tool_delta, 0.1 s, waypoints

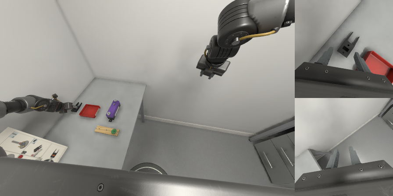R 310 320 425, 29 87 41, 81 0 -58, 32. L -628 675 454, -14 87 48, 96 0 27, 66. Base. Head 5 50. Camera 726, 0 77 64, 100 0 0

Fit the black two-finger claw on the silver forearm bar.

R500500500500500500500 L501501502 B500500500 E503499
